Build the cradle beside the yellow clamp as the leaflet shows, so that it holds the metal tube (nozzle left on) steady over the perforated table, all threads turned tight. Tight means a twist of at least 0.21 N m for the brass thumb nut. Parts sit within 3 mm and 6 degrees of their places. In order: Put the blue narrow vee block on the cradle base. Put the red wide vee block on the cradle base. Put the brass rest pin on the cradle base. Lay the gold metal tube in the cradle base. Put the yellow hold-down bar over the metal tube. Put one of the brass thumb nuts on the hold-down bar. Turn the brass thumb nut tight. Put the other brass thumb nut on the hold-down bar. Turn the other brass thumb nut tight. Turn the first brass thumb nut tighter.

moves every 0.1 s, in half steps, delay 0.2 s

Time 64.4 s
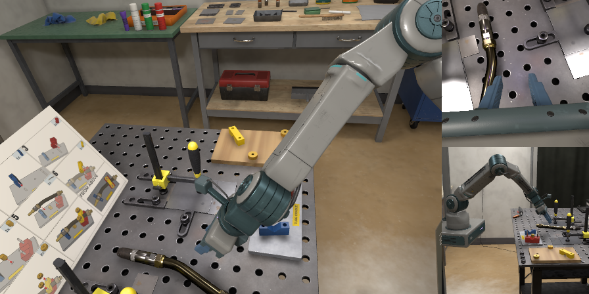C538 R481641345449583523540499592041e576543371

R457522489
R480520500499498502500
hold
hold
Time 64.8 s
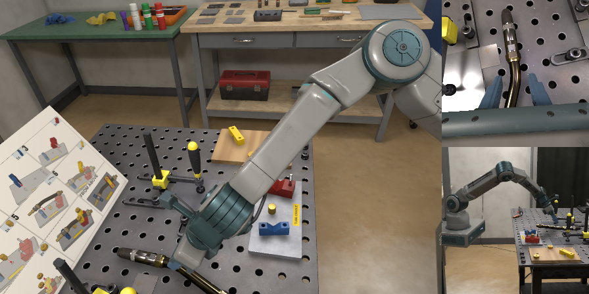C538 R469644340450585519534500594041e566552368

R501500503
hold
hold
R492516503
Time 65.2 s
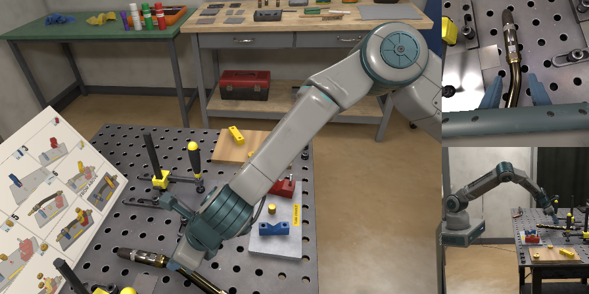C538 R468645340449584518533500594041e566553369

R486532507500498500500
R478542510
R479540508
R482532507
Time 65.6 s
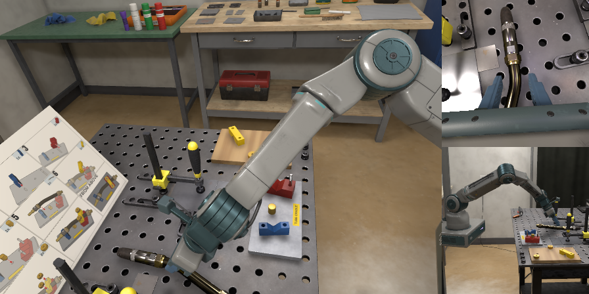C538 R467648341449584518533500594041e564555369

R487522505
hold
hold
R500500500
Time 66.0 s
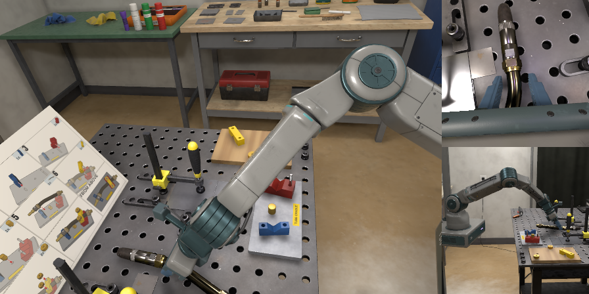C538 R463655342449584518533500595041e560561369

R500500500500500500460
hold
hold
hold
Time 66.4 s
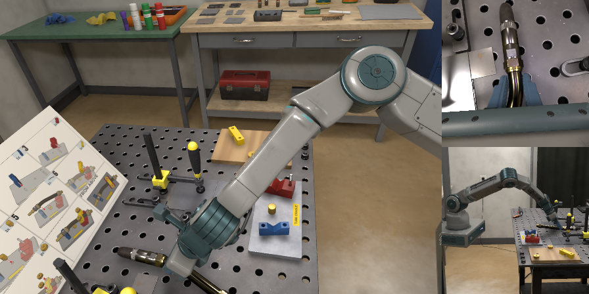C538 R463655342449584518532500595023e560561369

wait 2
R502476501500500500500
R504448502500498500500e518476508
R511416505500490500500e537460516
R523402508500480500500e553450528
R533412515500470500500e564454539
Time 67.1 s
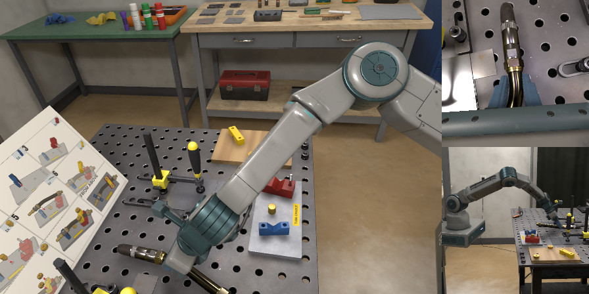C538 R463651342449584517532500595022e562559369

R540432518499462502500
R543458521499460502500
R545470522500460500500
R546480520500460500500
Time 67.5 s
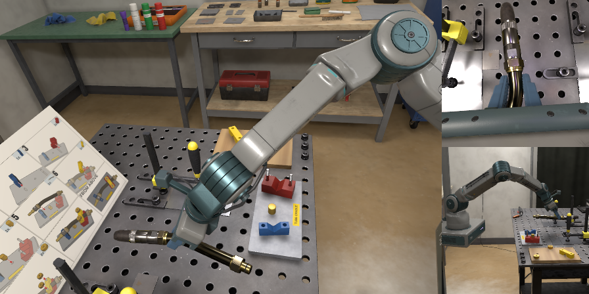C538 R468636344447584509516500599022e574550377

R546488520500460500500
R545492522498460499500
R545496522498460499500
R546496520498460499500
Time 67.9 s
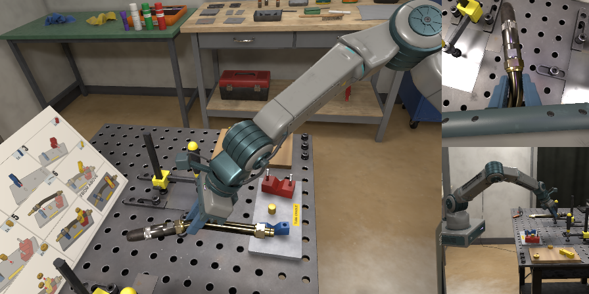C538 R477630349446584493487500599022e586551389

R548498521500460500500
R548498521500460500500
R548498521499460502500
R548498521497460501500
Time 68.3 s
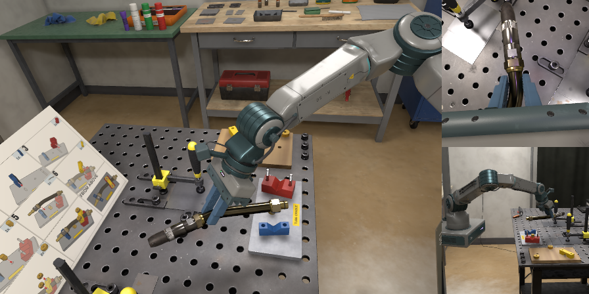C538 R488630354452584476456500590022e596561401

R548498521498460499500
R548498521500460500500
R549498522500460500500
R549498522498460499500
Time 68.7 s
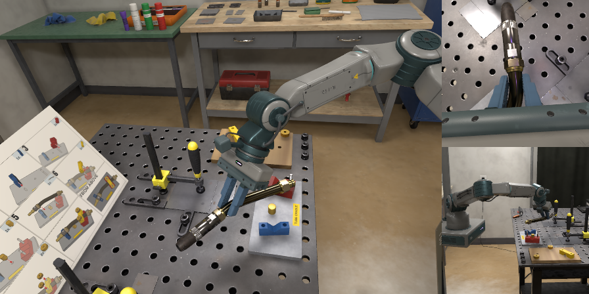C538 R498630358460584462432501573022e604572410

R549498524499460497500
R549498524500460500500
R550498525500460500500
R550502525500460500500
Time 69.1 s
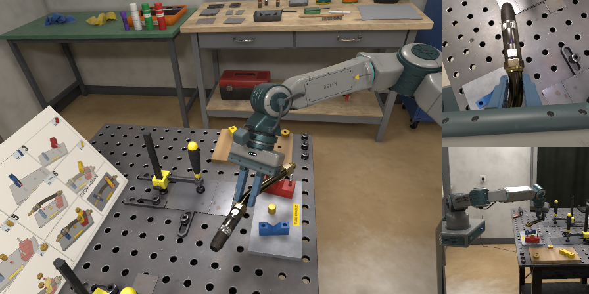C538 R508630363473584452413501550022e609581414

R549510524499460497500
R545528522499462497500
R539546520500468500500
R526552511500482500500
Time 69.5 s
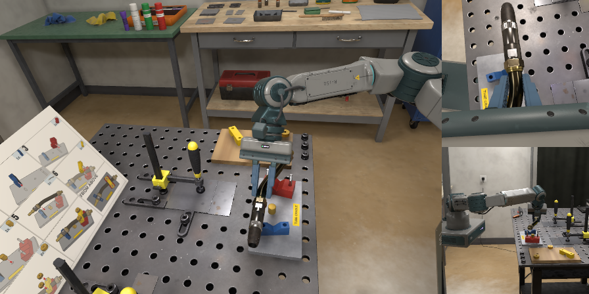C538 R518631368488584447403500523022e612586416

R511544505e498532504
R502524501501498498500
R500508500
hold
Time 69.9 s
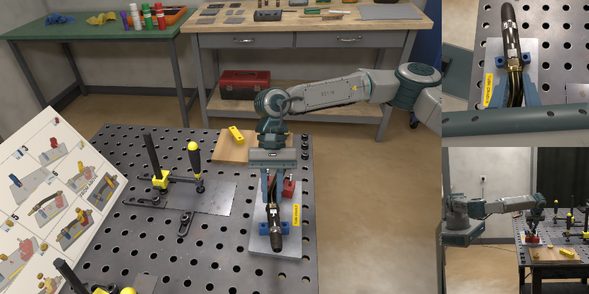C538 R523639370496583445400500508022e613594417

hold
hold
R501500498498498499500
R502504496498496499500
R502508496
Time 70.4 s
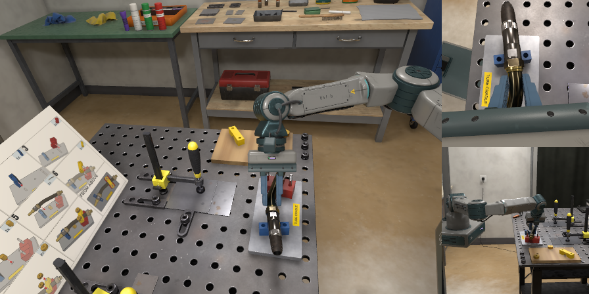C538 R523642370496584445400501507022e613595417

R501508498
R502508501
R502508501
R502508501
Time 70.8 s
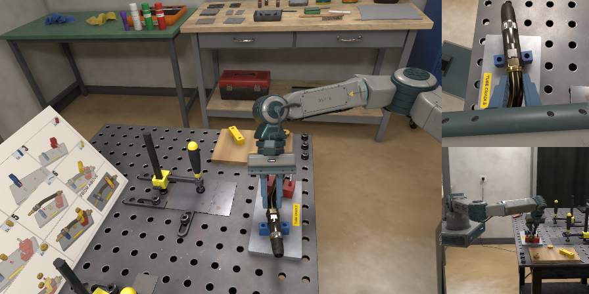C538 R523644370498583445400501506022e612596417

R500508500
R499508502
R499506502
R500506500
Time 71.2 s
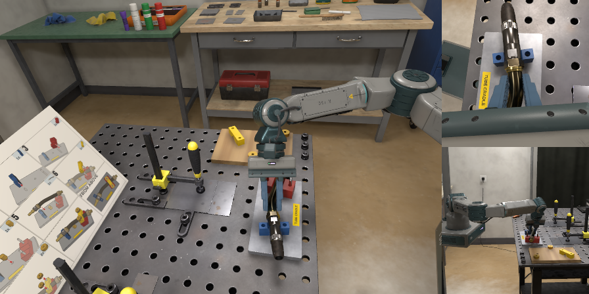C538 R524646370498583445400501506022e612597417

R500498500500500500500
hold
hold
hold
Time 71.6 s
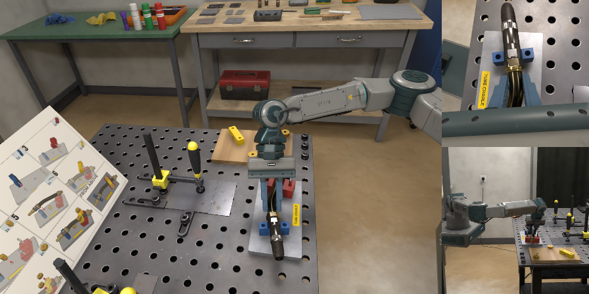C538 R524646370498583445400501505022e612597417

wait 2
R500500500500502500512
hold
R502498501
R500484509
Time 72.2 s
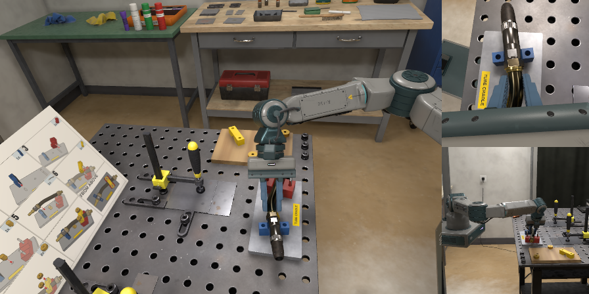C538 R523646370498583445400501505034e612597417

R502466521
R500444529500504500500
R499432528499510502508
R495444526499522502500
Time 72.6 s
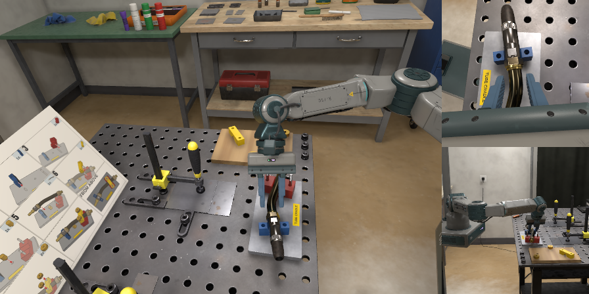C538 R524643372497583445400501506034e613595417

R492470527497532501500
R490488528497538501500
R487494529497538501500
R489498530499538502500
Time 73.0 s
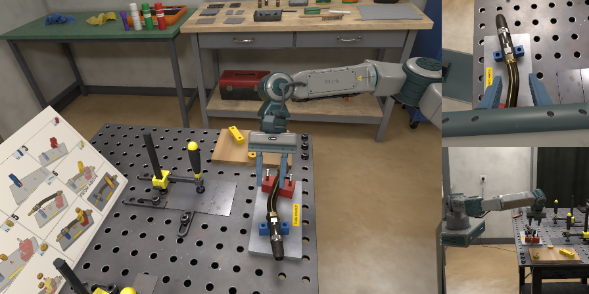C538 R523632378489583445402500520042e617590417

R488498532499540502500
R489498530498540504500
R489500530498538504500
R491500531499538502500
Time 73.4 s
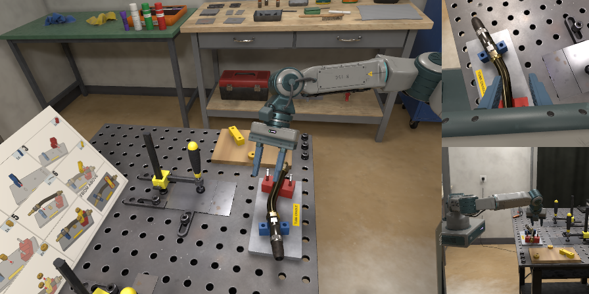C538 R520632384473582450411500547042e624587418

R490500533499540502500e527488499
R490498533497540501500e525486498
R490500533497538503500
R490500533499538502500
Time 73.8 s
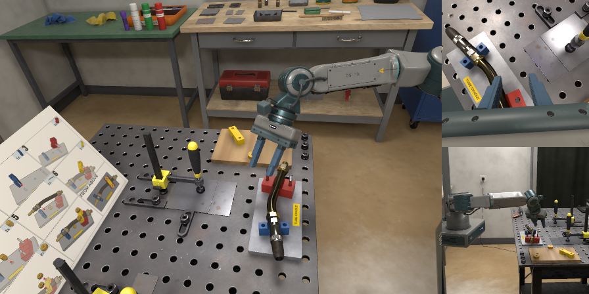C538 R518632391459581459428499570042e630584418

R493500532499538502500
R493498532499538502500
R492498534499540502500
R492498534501540503500
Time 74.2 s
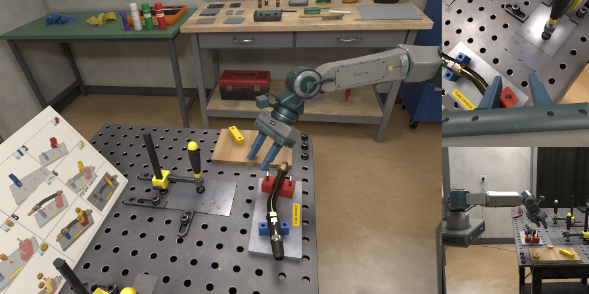C538 R516632396449580469447500585042e634579417

R492500534501538503500
R494500534501538503500
R494498534499540502500
R492498534499540502500
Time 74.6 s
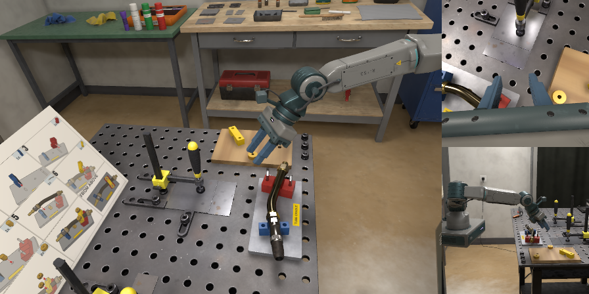C538 R514632404441579486476499597042e636570414

R494498534501538503500
R494498534501538503500e475442467
R496498533501540503500e470444465
R496500533501540503500
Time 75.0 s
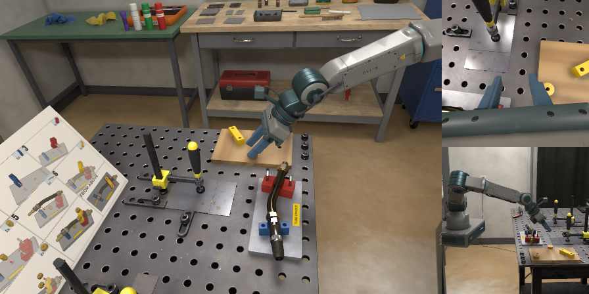C538 R512632412438578503504500600042e633558408

R496498533501538503500
R495498535501540503500
R495498535501540503500e465478480
R496498533502540501500e468490488
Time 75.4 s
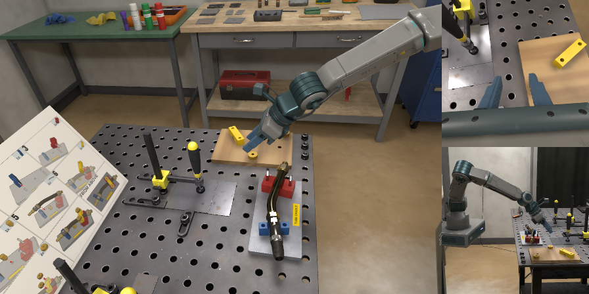C538 R511631418440577520531499595042e626547401

R498500534502540501500
R498500534501540503500
R499498532501540503500
R499498532501538503500
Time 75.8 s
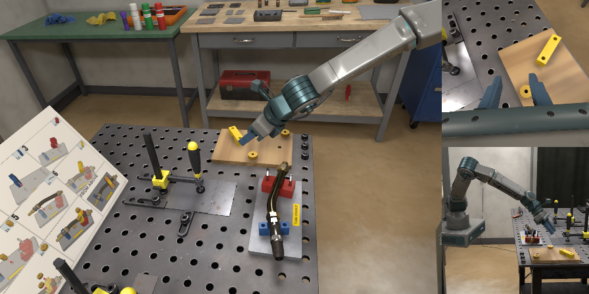C538 R511631425446577535554499584042e619544398

R499500532502538501500
R500504535502540501500
R498506534501540503500
R498516534501538503500e462526507
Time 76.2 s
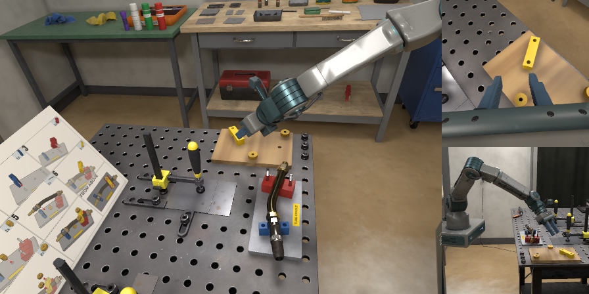C538 R510631432457576549575500566042e612545397

R497524536502534501500
R496534533502524501500
R494534524502512501500
R499526513500504500500
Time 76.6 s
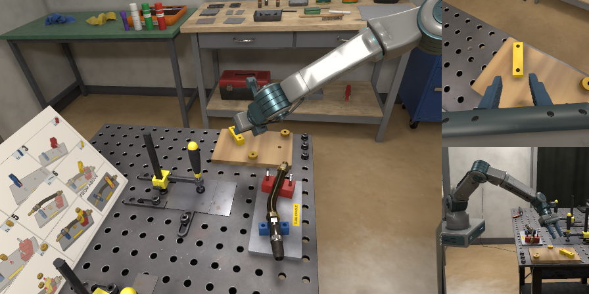C538 R510635440473575561592500540042e604550398

R498510504
hold
hold
R496516514
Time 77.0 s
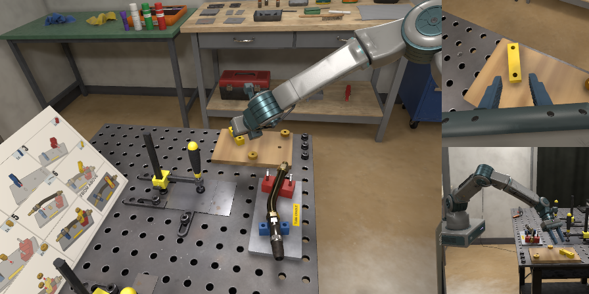C538 R509640443477575562594500535042e601554399

R490532528
R485546539
R485546539
R489536530
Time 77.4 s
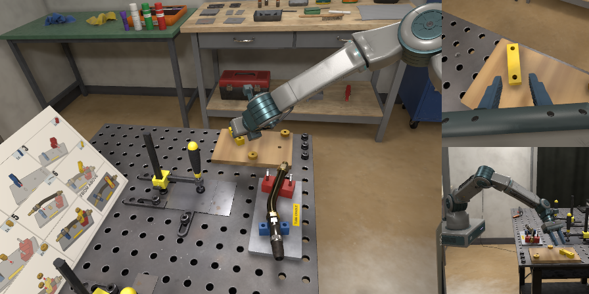C538 R508643446477575562594500535042e599557400

R493524521
R496510509
hold
hold
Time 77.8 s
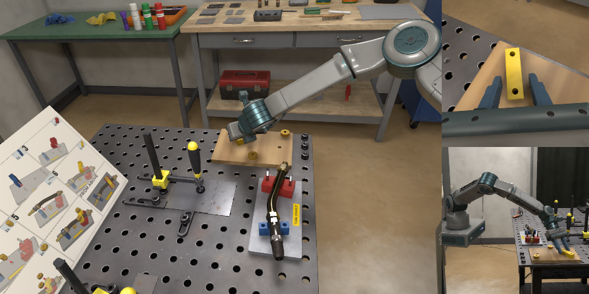C538 R506651453477575562594500535042e596564403

R500500500502500501460
R500500500502500501460
R500500500500500500460
hold
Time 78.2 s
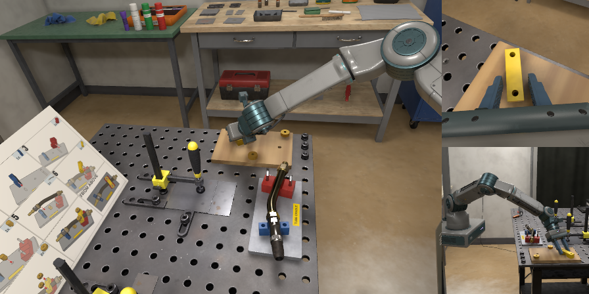C538 R505651453476574563594500535025e596564403

hold
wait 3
R502478496
R505460489500496500500e519474496
R517454462500484500500e542456494
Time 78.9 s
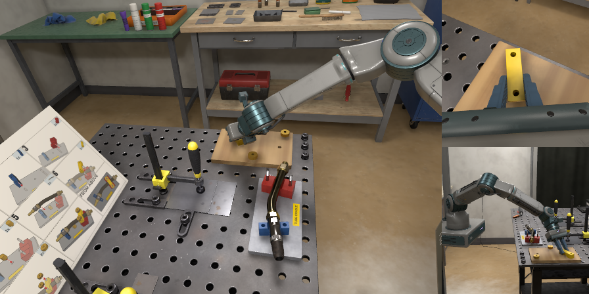C538 R505651453476574563594500535024e596564403

R533464431500472500500
R540470410500466500500
R542472405500464500500
R543474403498462499500e567442477
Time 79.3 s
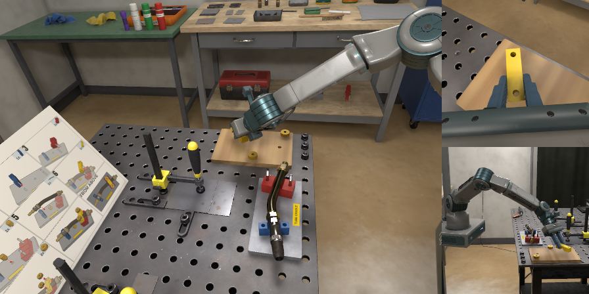C538 R508644448472574561591500542024e603556401

R543474403498462499500
R544474401500462500500
R542474400500462500500
R544474401498462499500e558452462
